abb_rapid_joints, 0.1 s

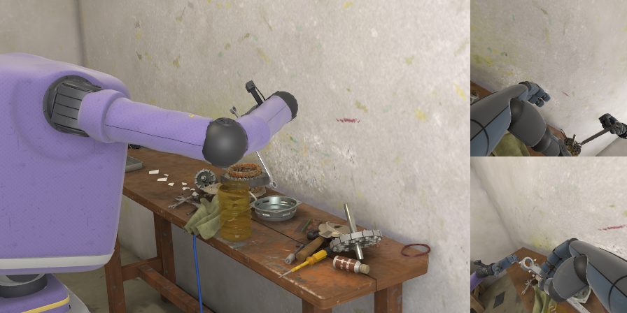R joints 83 55 -71 95 134 -45 7, 561 -155 931, -39 78 -50, 88 47 4, 6, tips 17 28 105, 26 50 106, 7 50 106. L joints 12 22 -2 112 94 -41 25, 522 163 848, 7 -100 2, -100 -7 -2, 83, tips 17 11 104, 26 -92 107, 7 -92 107. Torso joints 204. Camera -434 -1761 1369, 50 83 -27, 85 -53 -6
T_ROB_R: MoveAbsJ [82.6,55.4,-71.0,95.0,133.8,-45.0,7.1], vmax, fine, tool0;
T_ROB_R: g_MoveTo 6.0;
T_ROB_R: Set_thumb [16.9,28.1,104.8];
T_ROB_R: Set_index [26.3,49.7,105.9];
T_ROB_R: Set_middle [7.2,49.7,105.9];
T_ROB_L: MoveAbsJ [11.9,22.5,-2.4,111.7,94.4,-41.0,25.5], vmax, fine, tool0;
T_ROB_L: g_MoveTo 82.6;
T_ROB_L: Set_thumb [16.8,10.8,104.2];
T_ROB_L: Set_index [26.3,-91.7,106.6];
T_ROB_L: Set_middle [7.2,-91.7,106.6];
Set_torso [204.2];

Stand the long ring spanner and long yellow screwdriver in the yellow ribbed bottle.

T_ROB_R: MoveAbsJ [82.9,54.9,-70.8,101.6,134.3,-39.6,14.6], vmax, fine, tool0;
T_ROB_R: g_MoveTo 0.0;
T_ROB_R: Set_thumb [21.0,59.7,88.3];
T_ROB_R: Set_index [26.3,28.6,93.0];
T_ROB_R: Set_middle [7.2,37.7,100.0];
T_ROB_L: MoveAbsJ [11.9,22.5,-2.4,111.8,94.4,-41.0,25.5], vmax, fine, tool0;
